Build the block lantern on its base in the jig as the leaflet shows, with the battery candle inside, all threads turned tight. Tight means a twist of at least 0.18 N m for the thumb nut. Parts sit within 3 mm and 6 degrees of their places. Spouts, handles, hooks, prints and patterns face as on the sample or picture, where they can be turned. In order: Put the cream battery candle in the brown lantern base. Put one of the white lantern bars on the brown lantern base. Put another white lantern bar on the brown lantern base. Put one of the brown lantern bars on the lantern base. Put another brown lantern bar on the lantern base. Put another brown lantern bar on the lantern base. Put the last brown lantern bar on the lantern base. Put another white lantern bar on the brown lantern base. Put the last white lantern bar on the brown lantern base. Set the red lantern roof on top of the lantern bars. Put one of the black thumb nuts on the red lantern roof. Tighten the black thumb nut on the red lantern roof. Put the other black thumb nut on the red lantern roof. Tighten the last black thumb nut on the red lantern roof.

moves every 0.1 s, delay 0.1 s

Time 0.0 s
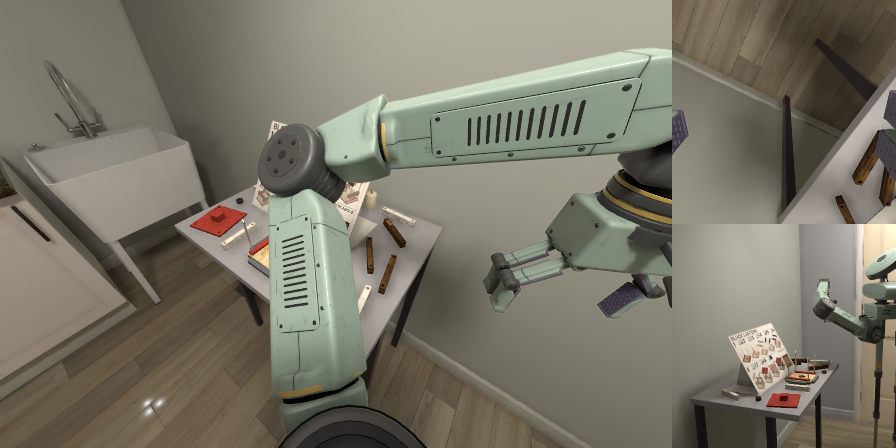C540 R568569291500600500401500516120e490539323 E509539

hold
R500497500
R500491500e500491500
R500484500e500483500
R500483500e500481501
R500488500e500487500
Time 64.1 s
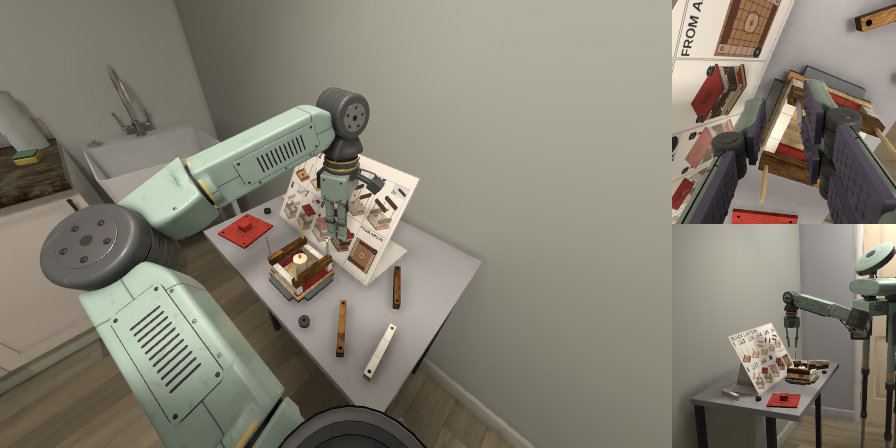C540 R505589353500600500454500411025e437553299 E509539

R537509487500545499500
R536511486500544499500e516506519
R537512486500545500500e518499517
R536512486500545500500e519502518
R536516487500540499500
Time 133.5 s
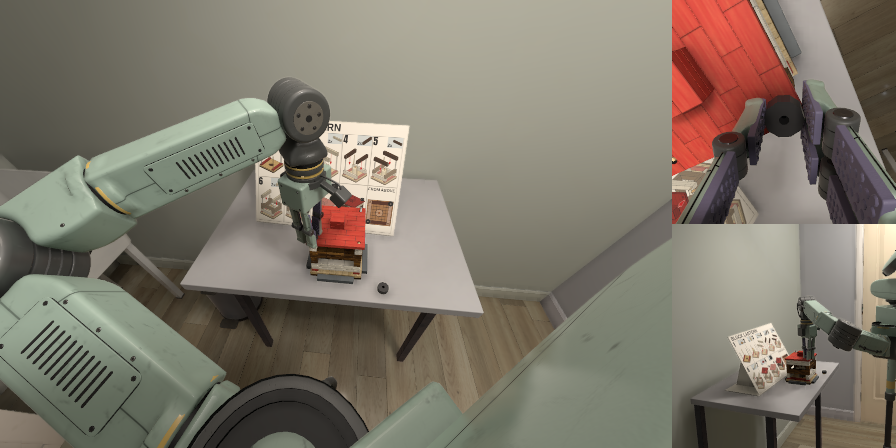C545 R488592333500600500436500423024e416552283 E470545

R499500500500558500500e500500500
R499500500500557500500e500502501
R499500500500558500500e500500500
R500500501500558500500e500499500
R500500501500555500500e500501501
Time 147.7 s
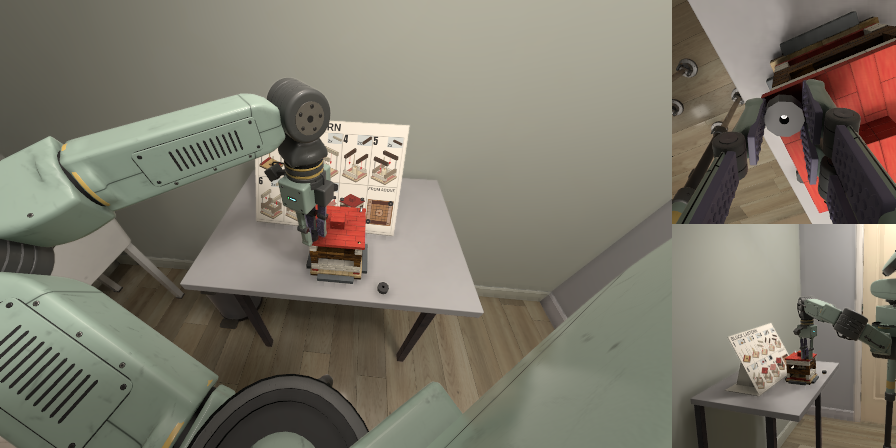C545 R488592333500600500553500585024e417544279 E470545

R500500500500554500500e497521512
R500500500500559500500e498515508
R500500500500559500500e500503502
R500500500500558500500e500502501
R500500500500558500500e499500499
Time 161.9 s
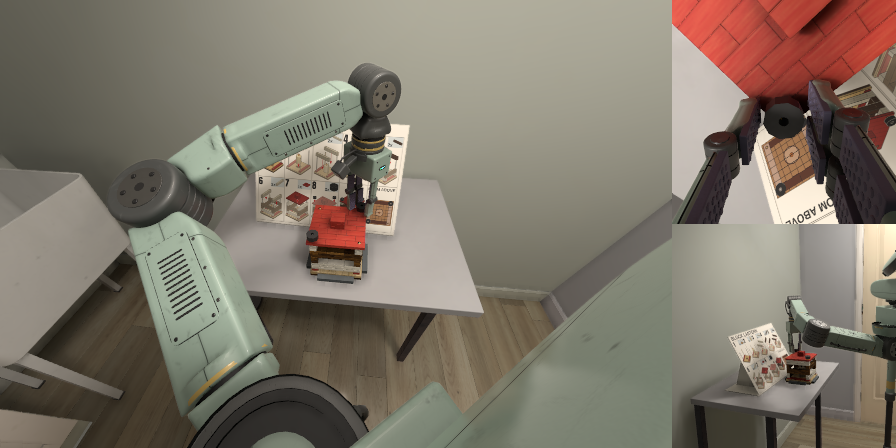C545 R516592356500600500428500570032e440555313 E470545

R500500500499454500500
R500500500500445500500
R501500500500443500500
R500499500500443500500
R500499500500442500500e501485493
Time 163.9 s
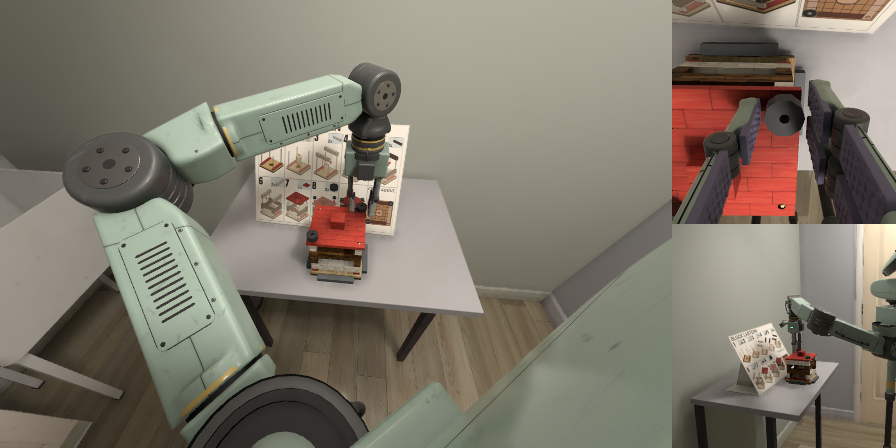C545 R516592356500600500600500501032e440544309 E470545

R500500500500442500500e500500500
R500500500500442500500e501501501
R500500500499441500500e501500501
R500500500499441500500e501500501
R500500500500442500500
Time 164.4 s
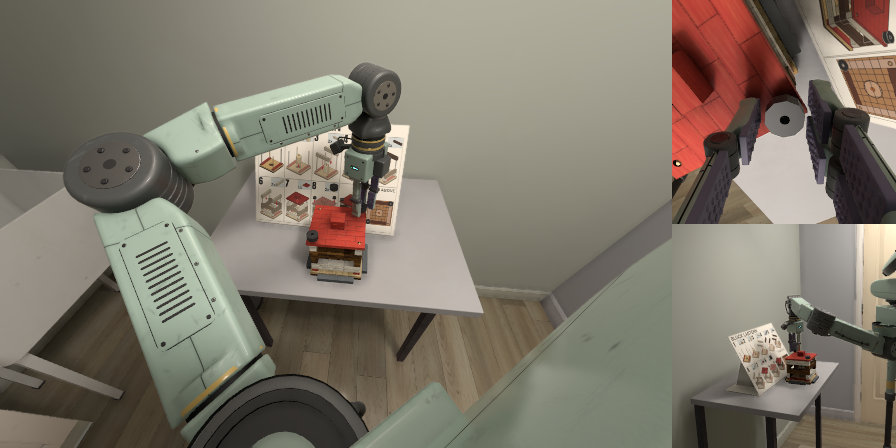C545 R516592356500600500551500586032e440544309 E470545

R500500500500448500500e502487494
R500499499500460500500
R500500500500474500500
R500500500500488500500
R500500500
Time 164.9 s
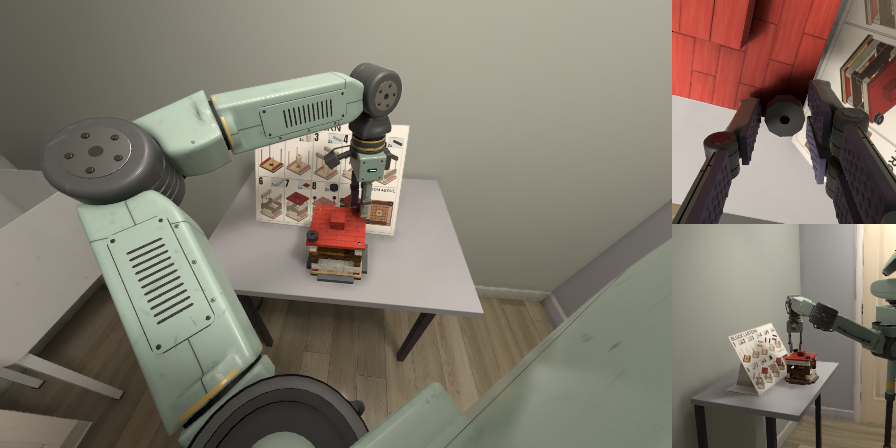C545 R516592356500600500482500598032e441539306 E470545

hold
hold
R500500500500500500487
hold
hold
hold
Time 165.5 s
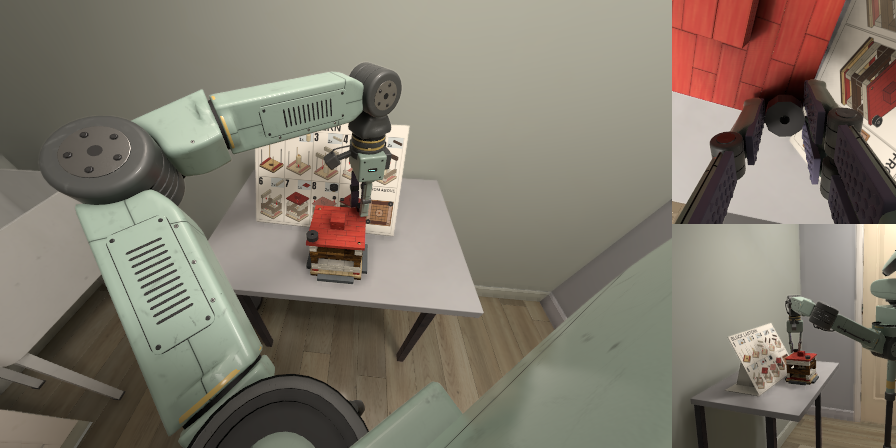C545 R516592356500600500481500598025e441539306 E470545

hold
hold
hold
R500500500500500500492
R500500500500506500500
R500500500500517500500
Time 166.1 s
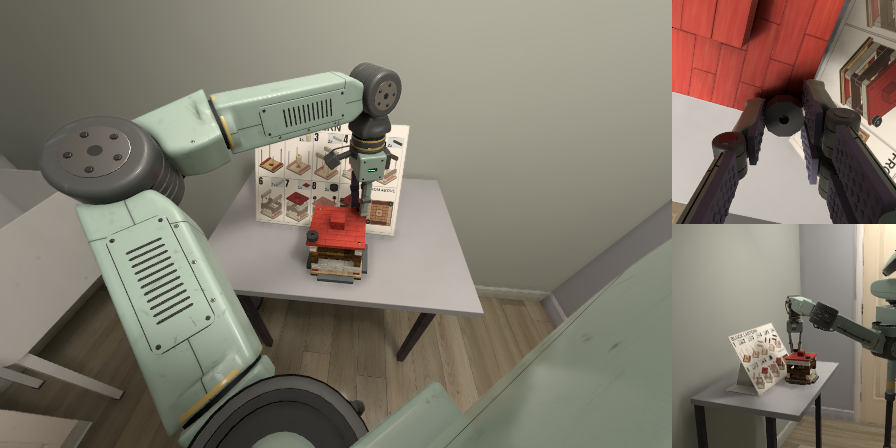C545 R516592356500600500481500598024e441539306 E470545

R500500500500532500500
R500500500500546500500e498519509
R500500500500554500500
R500500499500557500500
R500500499500558500500
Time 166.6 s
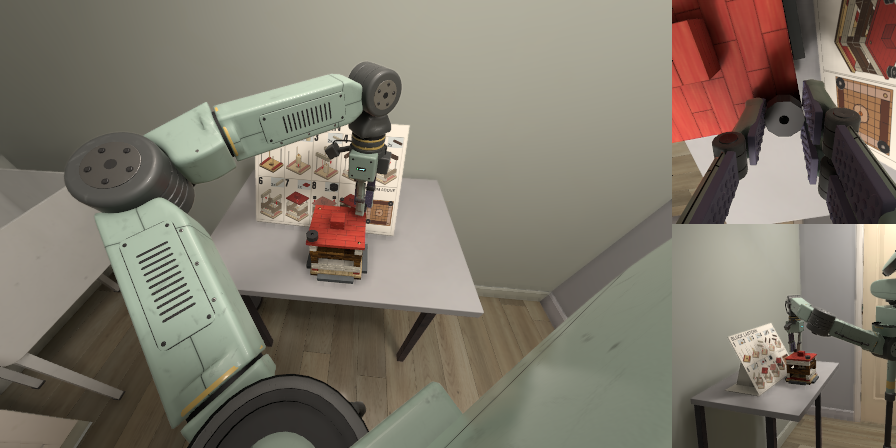C545 R516592356500600500541500591024e440545309 E470545

R500500499500558500500e499521509
R500500500500558500500e500514506
R500500500500559500500e500505502
R500500499500557500500
R500500499500557500500e499498499
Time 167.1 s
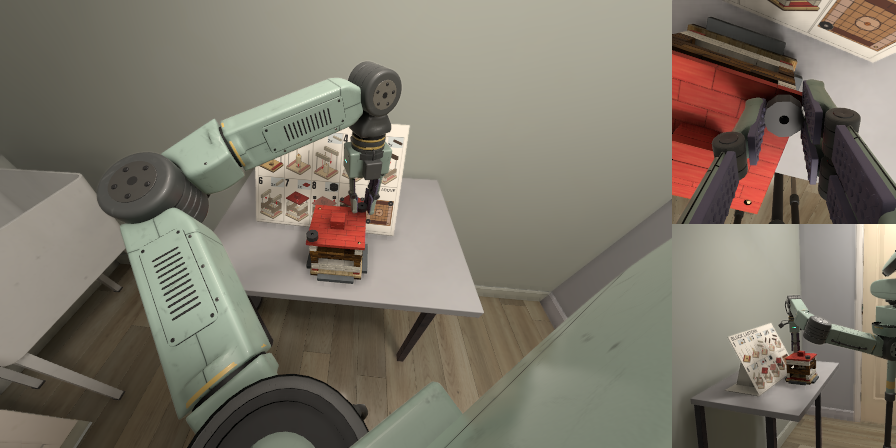C545 R516592356500600500599500511024e440552312 E470545

R500501500500558500500
R500500499500558499500e499497498
R500500499500558499500e499500499
R500500499500557500500e499499499
R500500499500558500500e500500500
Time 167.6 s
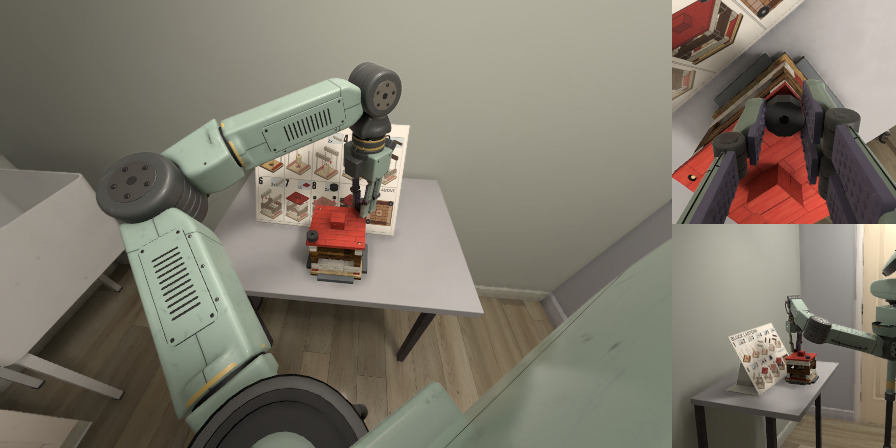C545 R516592356500600500561500421024e440553312 E470545

R500500499500558500500e500503501
R500500499500558500500e500498499
R500501500500559500500
R500501500500558500500e499497498
R500501500500559500500e499499499
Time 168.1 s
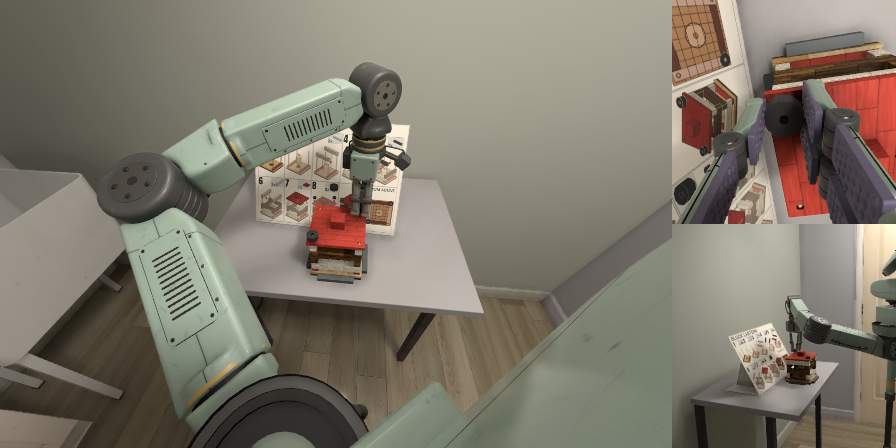C545 R516592356500600500454500411024e440553313 E470545

R500500499500558500500e499499499
R500500500500557500500e500500500
R500500500500557500500e500503501
R500500500500557500500e499499499
R500501500500558500500e499501500
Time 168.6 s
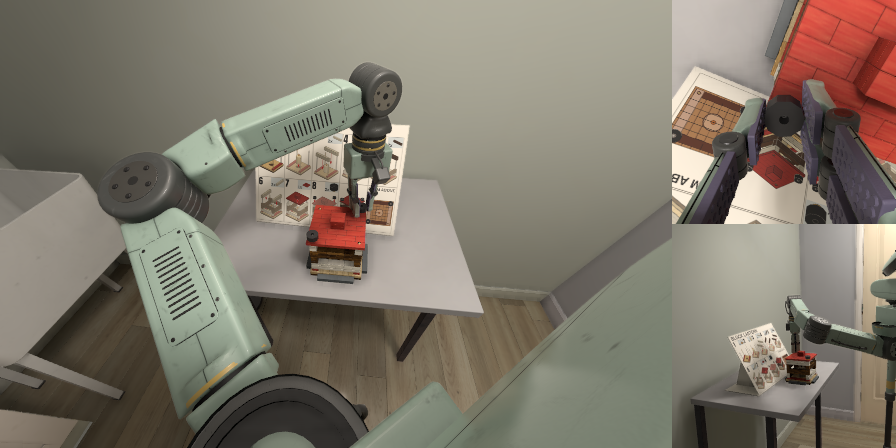C545 R516592356500600500401500483024e440553313 E470545

R500501500500558500500
R500501500500551500500e500508503
R500500500500541500500e499497498
R500500500500527500500
R500500500500512500500
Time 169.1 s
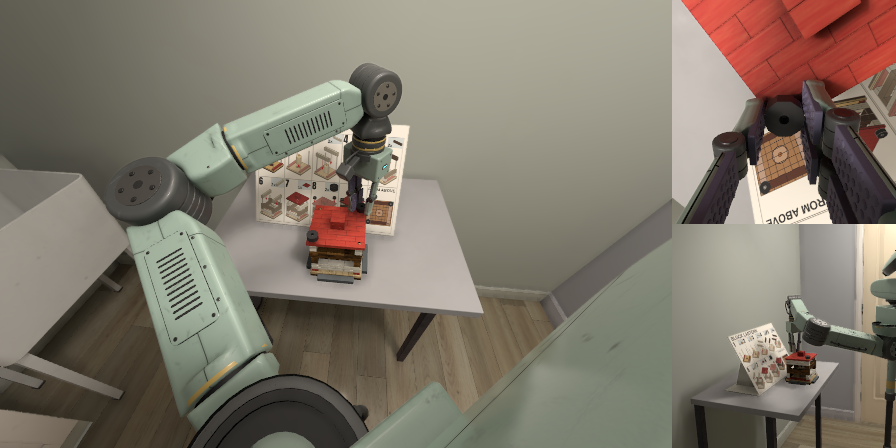C545 R516592356500600500427500569024e440554313 E470545

hold
hold
R500500500500500500510
R500500500500500500508
hold
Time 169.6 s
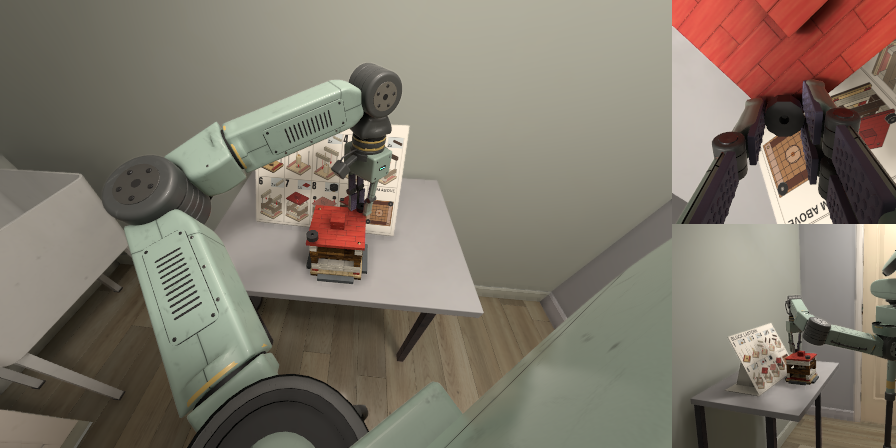C545 R516592356500600500435500576026e440554313 E470545

hold
R499501501500498500500
R499501501500488500500
R499500501500476500500
R498500500500461500500
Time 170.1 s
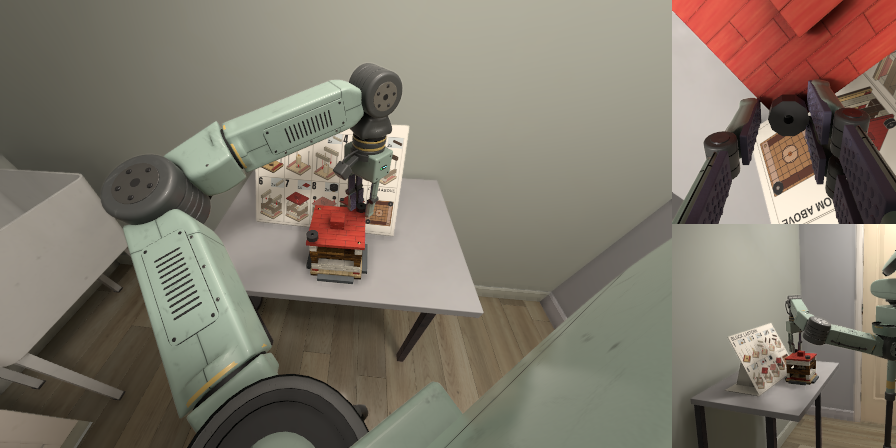C545 R516592356500600500427500569032e440554313 E470545

R499500500500450500500e500480491
R500500500500444500500
R500500500500441500500
R500500500500441500500e500494497
R500500500500442500500
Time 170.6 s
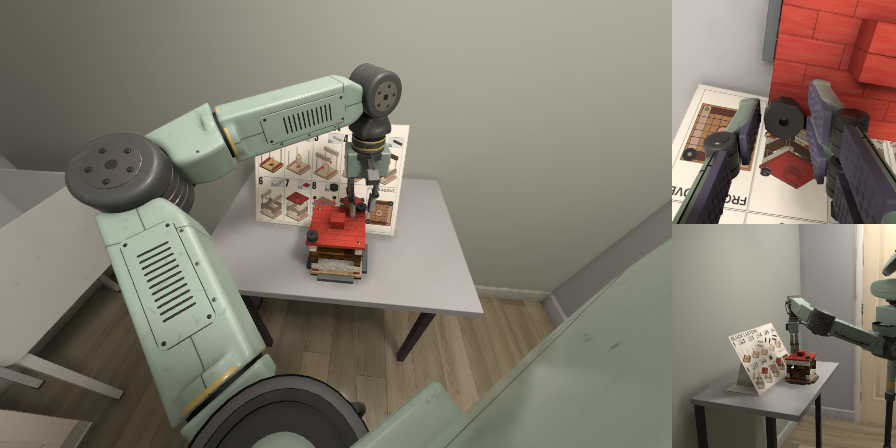C545 R516592356500600500404500474032e440544309 E470545

R501500500500442499500e500503501
R500499500500443500500e500500500
R500500500500443500500e499504502
R500499500500442500500e500498499
R501500500500441500500e499503501
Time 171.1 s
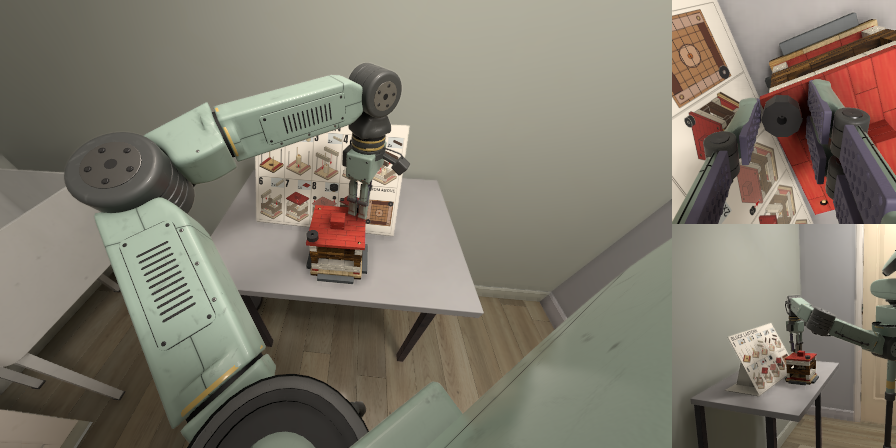C545 R516592356500600500463500407032e440544309 E470545

R500500500500441500500e500498499
R500500500500442500500e500502501
R499500500500442500500e500498499
R500500500500443500500e500503501
R500500500500442500500
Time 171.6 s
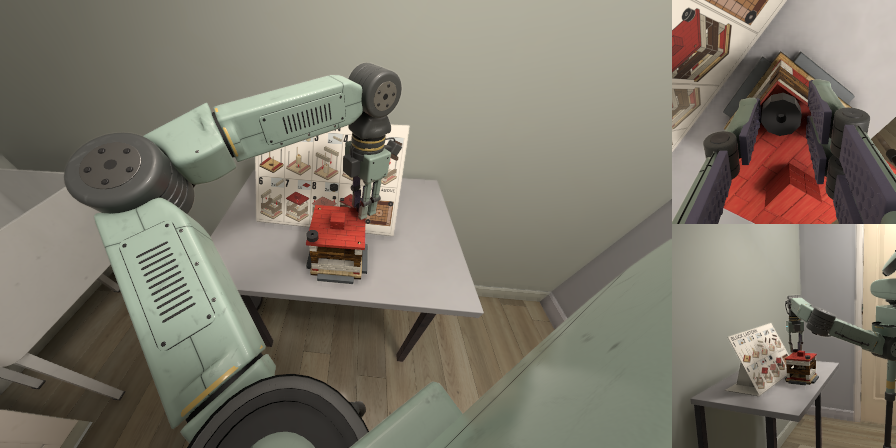C545 R516592356500600500561500421032e440545309 E470545

R501500500500442500500e500499499
R500499500500442500500e500498499
R500500500500442500500e499503501
R500500500500443500500e500499500
R500500500500442500500e500501501
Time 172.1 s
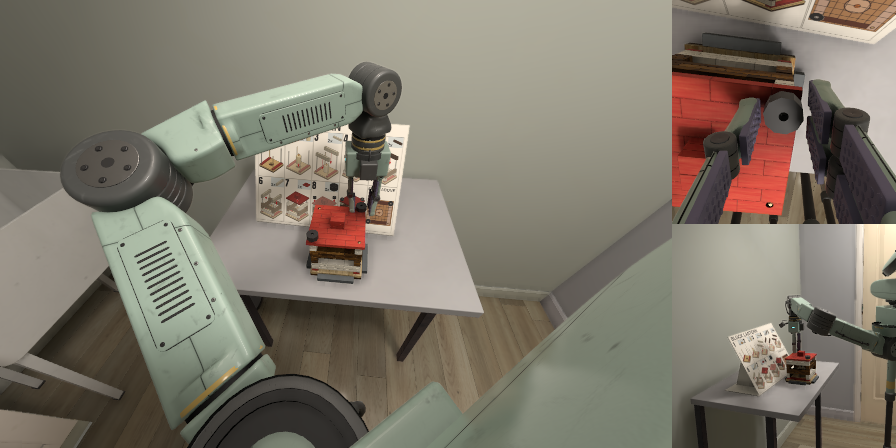C545 R516592356500600500599500511032e440544308 E470545

R500500500500441500500e500499500
R500500500500443500500e500501500
R500500500500441500500e501498500
R500500500500442500500e500502501
R500499500500445500500e500500500
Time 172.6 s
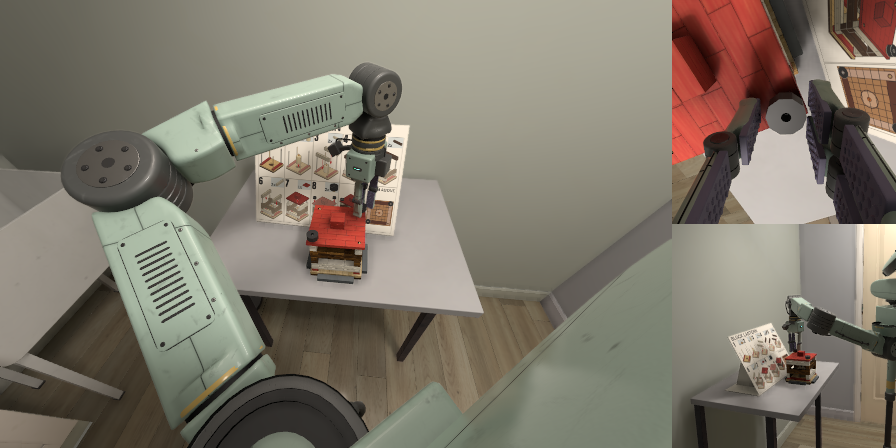C545 R516592356500600500541500591032e440544308 E470545

R500500500499453500500
R500500500499466500500
R500500500500481500500
hold
hold
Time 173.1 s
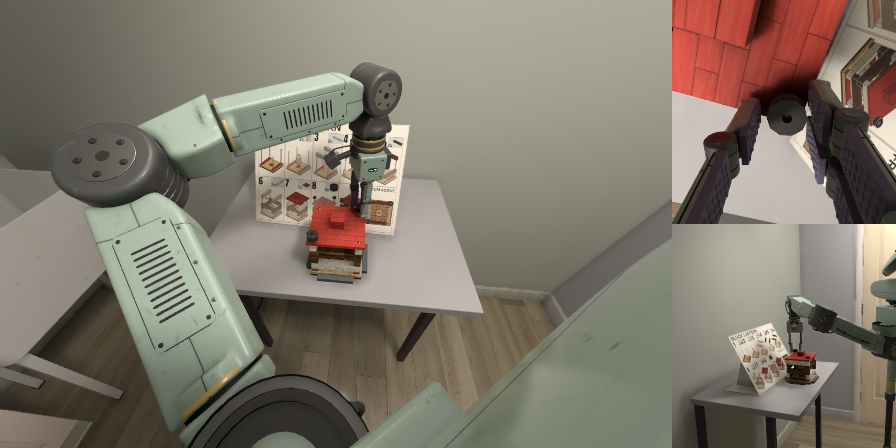C545 R516592356500600500480500598032e441541307 E470545

hold
R500500500500500500487
hold
hold
hold
hold
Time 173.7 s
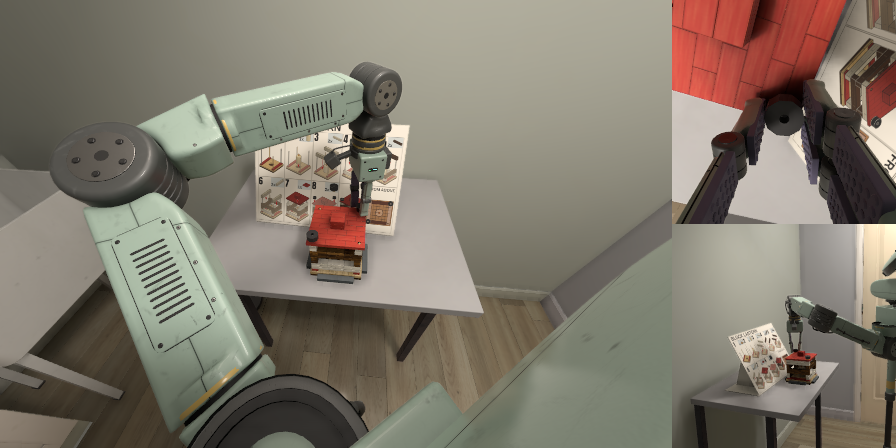C545 R516592356500600500480500598025e441541307 E470545

hold
R500500500500500500491
hold
R500500500500507500500
R500500500500518500500
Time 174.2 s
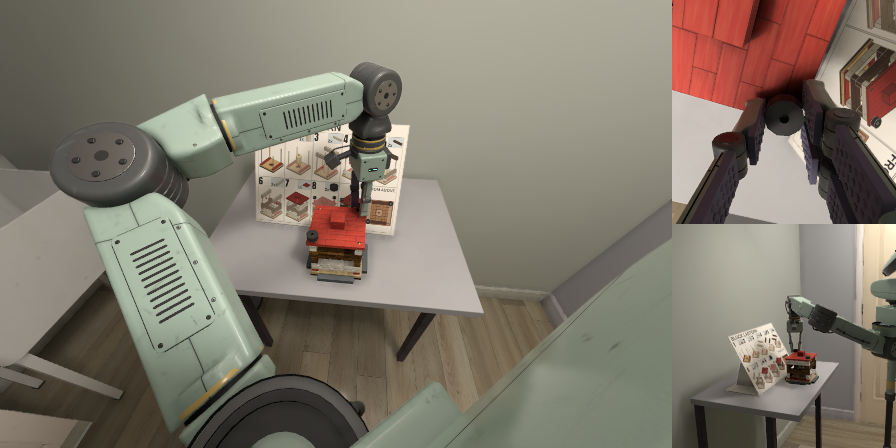C545 R516592356500600500480500598024e441541307 E470545

R500500500500532500500
R500500500500545500500e498519509
R500500500500554500500
R500500500500558500500
R500500499500558500500
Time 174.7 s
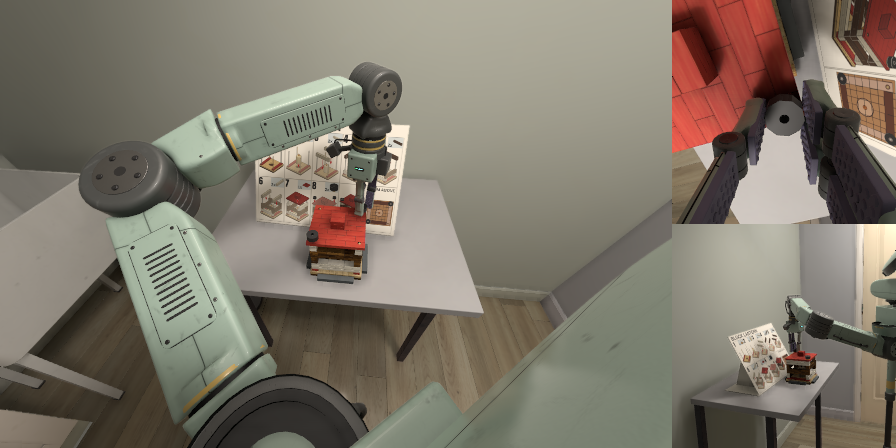C545 R516592356500600500549500587024e440548310 E470545

R500500499500559500500e499509503
R500500499500558500500e500505502
R500500500500559500500e499502500
R500500500500559500500e499499499
R500500499500558500500
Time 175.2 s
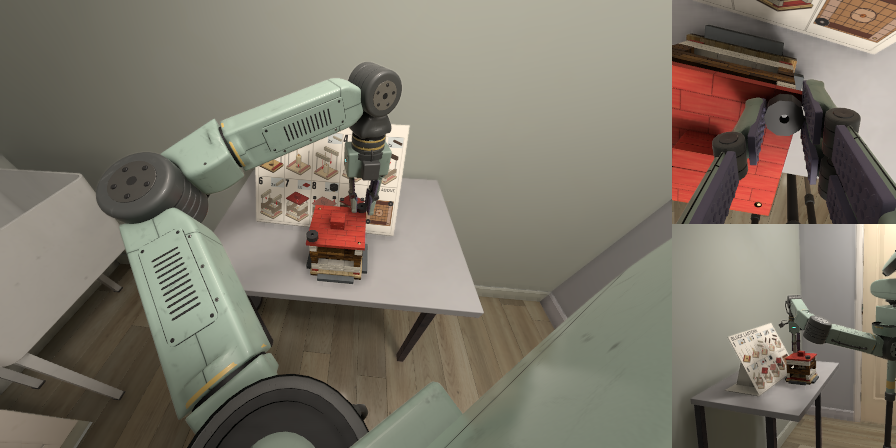C545 R516592356500600500600500501024e440553312 E470545

R500500499500558499500e499499499
R500501500500557500500
R500500499500557500500e500497499
R500500499500558500500e500500500
R500500499500559500500e500499499
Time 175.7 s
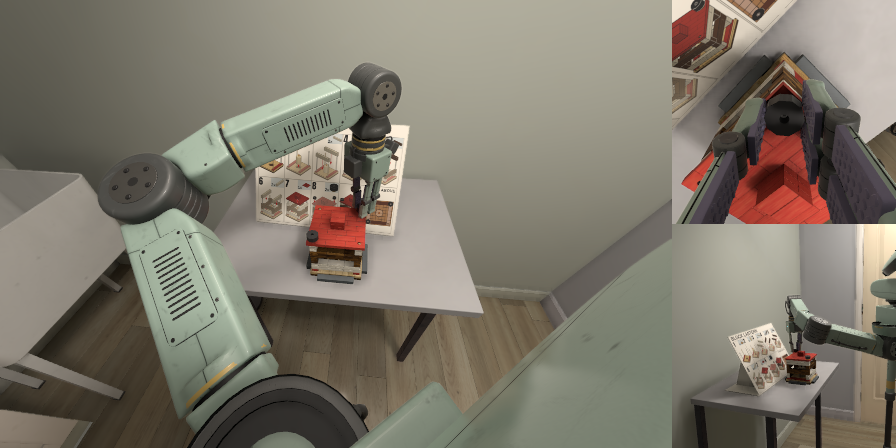C545 R516592356500600500553500415024e440553313 E470545

R500501499500558500500e500500500
R500501499500558500500e500502501
R500501499500558500500e500498499
R500501500500558500500
R500501499500559500500e500498499
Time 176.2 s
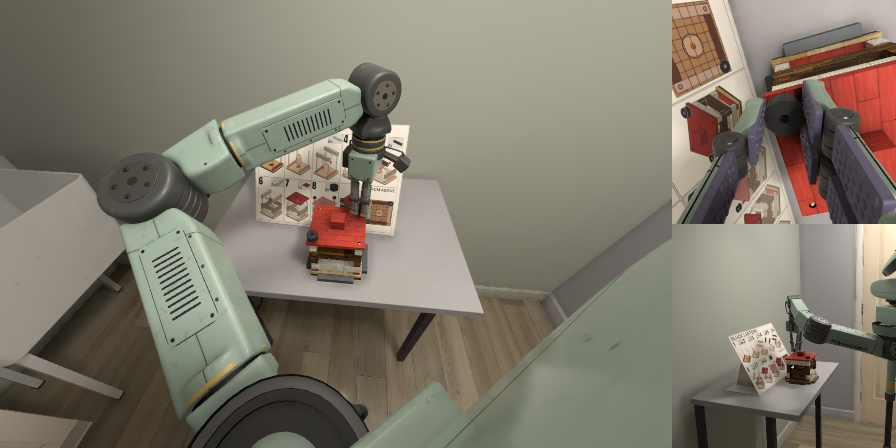C545 R516592356500600500454500411024e440553312 E470545

R500501499500558500500e499499499
R499501499500557500500e499499499
R499501500500558500500e500500500
R500501500500558500500e500503501
R500501500500559500500e499499499
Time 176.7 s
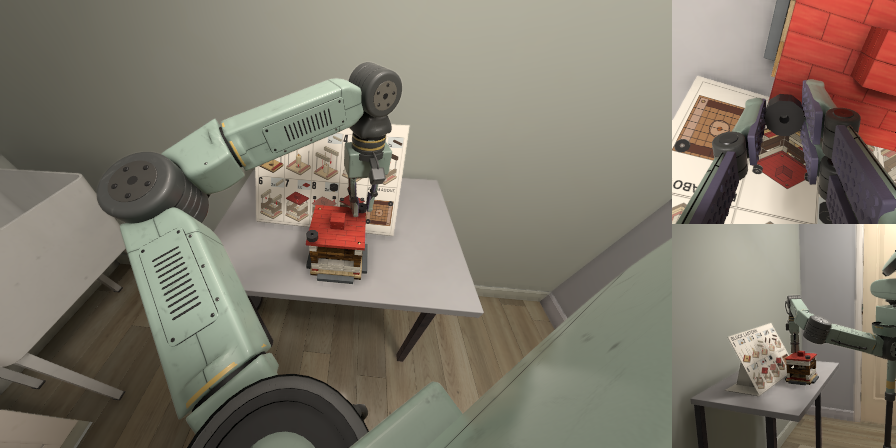C545 R516592356500600500400500494024e440552313 E470545

R500501500500559500500
R500501500500553500500e500507503
R500501500500540500500
R500501500500526500500
R500501500500512500500
